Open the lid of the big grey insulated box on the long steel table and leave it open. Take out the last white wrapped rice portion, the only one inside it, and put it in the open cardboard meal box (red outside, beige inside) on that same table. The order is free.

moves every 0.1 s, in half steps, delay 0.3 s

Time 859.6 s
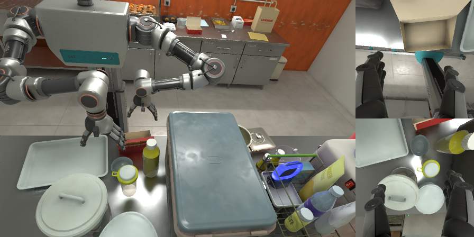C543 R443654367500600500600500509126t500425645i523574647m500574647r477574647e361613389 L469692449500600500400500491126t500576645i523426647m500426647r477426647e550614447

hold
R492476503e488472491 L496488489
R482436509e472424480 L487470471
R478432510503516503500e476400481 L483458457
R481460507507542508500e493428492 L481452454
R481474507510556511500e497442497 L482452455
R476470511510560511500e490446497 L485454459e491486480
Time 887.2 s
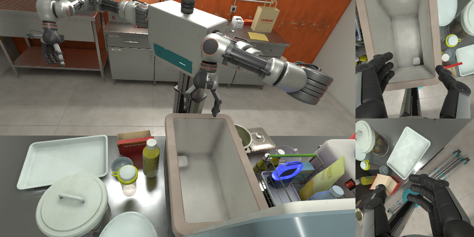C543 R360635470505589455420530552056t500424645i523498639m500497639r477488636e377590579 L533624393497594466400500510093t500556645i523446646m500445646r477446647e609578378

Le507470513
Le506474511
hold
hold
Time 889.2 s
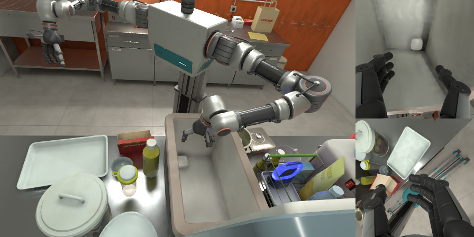C543 R360634470504589455420530552056t500424645i523498639m500497639r477488636e377591579 L536671392488598518401490489093t500556645i523446646m500445646r477446647e623591386

L489594517e449526469
L494556513
L498516505
L500500500
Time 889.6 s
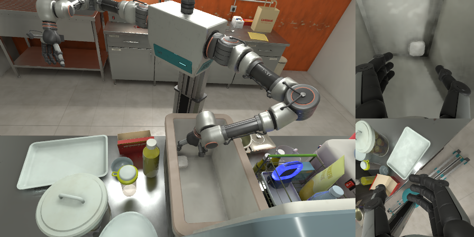C543 R360634470504589455420530552056t500424645i523498639m500497639r477488636e377590579 L533694396488598518401490489093t500556645i523446646m500445646r477446647e614596379

hold
hold
hold
L497498499
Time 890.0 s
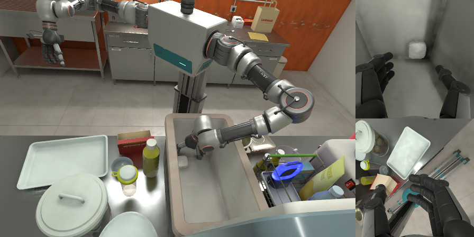C543 R360634470505589455420530552056t500424645i523498639m500497639r477488636e377590579 L532698397488598518401490489093t500556645i523446646m500445646r477446647e610598377

L497498499
hold
hold
hold
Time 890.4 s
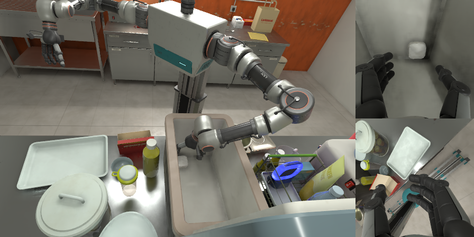C543 R360634470505589455420530552056t500424645i523498639m500497639r477488636e377590579 L532698397488598518401490489093t500556645i523446646m500445646r477446647e610598377

L496532506e485516493
L491564512e467534486
L490576514500498500500
L489574512500498500500
L491568512
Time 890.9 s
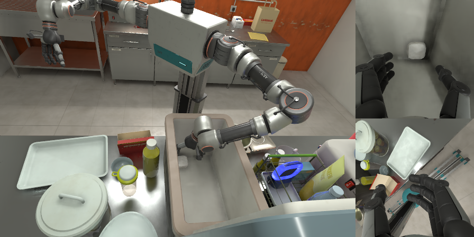C543 R360634470504589455420530552056t500424645i523498639m500497639r477488636e377590579 L532701397488598518401489489093t500556645i523446646m500445646r477446647e608600376

L493560511
L495548510
L496536508
L497524503
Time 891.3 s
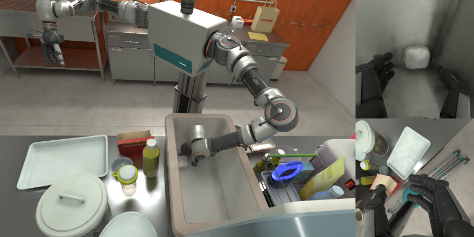C543 R360635470505589455420530552056t500424645i523498639m500497639r477488636e377590579 L529717400488598518401490488093t500556645i523446646m500445646r477446647e599608373

L499514503
hold
hold
L500502500
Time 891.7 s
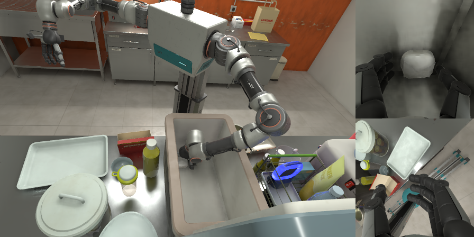C543 R360634470505589455420530552056t500424645i523498639m500497639r477488636e377590579 L528726402488598518401490488093t500556645i523446646m500445646r477446647e594613372

hold
Lt500496500i500504501m500504501r500502500
Lt500490500i500509500m500509500r500508500
Lt500487500i500513500m500513500r500511500
Lt500490500i500513500m500512500r500511500
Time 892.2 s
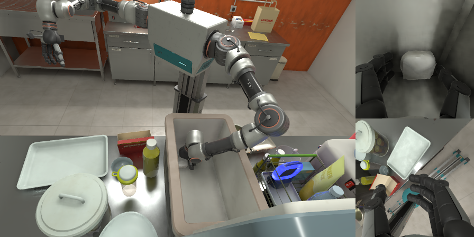C543 R360634470505589455420530552056t500424645i523498639m500497639r477488636e377590579 L528726402488598518401490488093t500556645i523446646m500445646r477446647e593613372

Li500512500m500511500r500512500
Lt500495500i500505500m500505500r500505500
Lt500494500i500505500m500505500r500505500
Lt500492500m500505500r500503500
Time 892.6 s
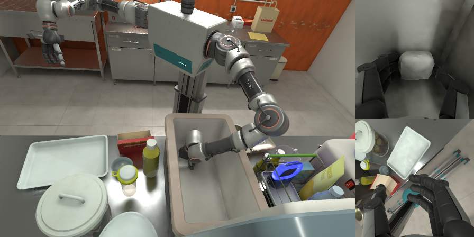C543 R360634470505589455420530552056t500424645i523498639m500497639r477488636e377590579 L528726402488598518401490488072t500546645i523457646m500457646r477456647e593613372

Lt500503500
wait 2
Lm500505500
Lt500497500m500501500
Lt500493500i500502500m500502500r500503500
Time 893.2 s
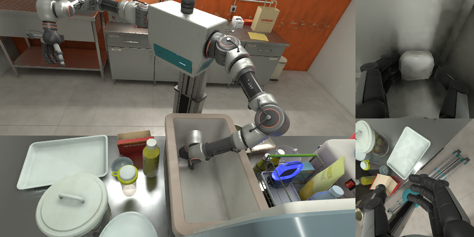C543 R360634470505589455420530552056t500424645i523498639m500497639r477488636e377590579 L529726402488598518401490488072t500548645i523462646m500459647r477463647e594613372

L498498501t500491500i500503500m500503500r500504500
L499490498
L502480495t500492500i500504500m500504500
L506462492
L507444491r500503499e529466505
L511422488m500505499e542456511
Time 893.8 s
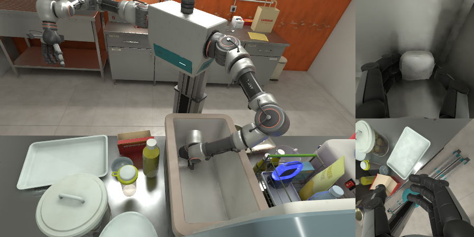C543 R360634470505589455420530552056t500424645i523498639m500497639r477488636e377590579 L528726402488598518401490488070t500547645i523463646m500459647r477465647e594613372

L511406483e553452517
L512398481
L512396481
L512396481
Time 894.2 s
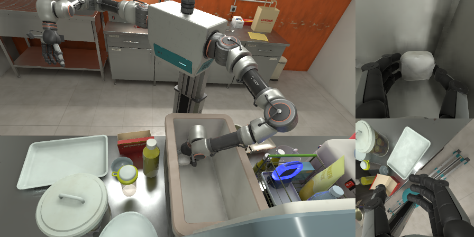C543 R360634470505589455420530552056t500424645i523498639m500497639r477488636e377590579 L530714400488598518401490488070t500546645i523463647m500459647r477465647e601606373

L513398483
L511398483
L509398484
L507398489502508499500
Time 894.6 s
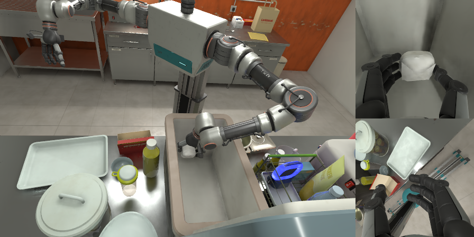C543 R360634470505589455420530552056t500424645i523498639m500497639r477488636e377590579 L533691395487598517401489488069t500546645i523463647m500459646r477465646e614597380

L502398495502514499500
L499396498499518498500
L497396499499518498500
L487398505500518500500
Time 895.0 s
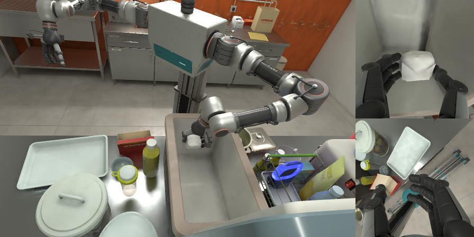C543 R360634470505589455420530552056t500424645i523498639m500497639r477488636e377590579 L535668392488598518401489490069t500546645i523463647m500459646r477465646e623594386

L475404513500518500500e469472477
L457424524499526503500e449462465
L441446531496538506500r500503500e432464456
L438470535493554509500e428470458
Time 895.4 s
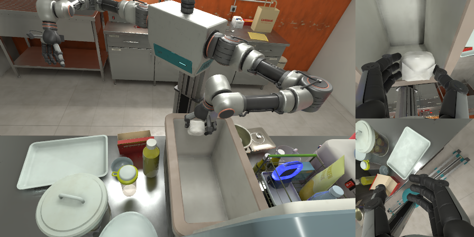C543 R360634470505589455420530552056t500424645i523498639m500497639r477488636e377590579 L534645393490598519401489504069t500546645i523463647m500459646r477465646e623590386

L438486535489566512500
L428494542488568515500
L416498549488564515500
L408500552488562515500e385472464
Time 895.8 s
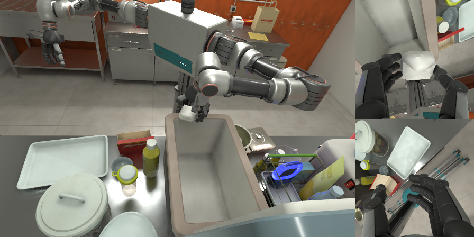C543 R360634470504589455420530552056t500424645i523498639m500497639r477488636e377590579 L523633399492598518406487533069t500546645i523463647m500459646r477465647e610583377

L406500552488562515500e384472473
L408500552488562515500e383478482
L410498551488562515500e384484490
L416500549489564517500e395490497
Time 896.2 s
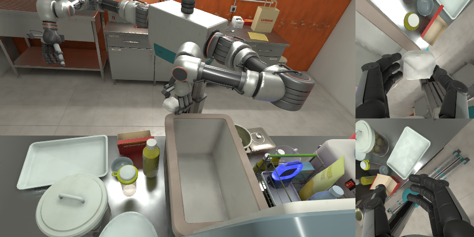C543 R360634470504589456420530552056t500424645i523498639m500497639r477488636e377590579 L506632409490599513435484575069t500546645i523463647m500459646r477465647e587577368

L424502544489568517500
L434504536489570517500
L443510531489570517500
L445518530490570514500
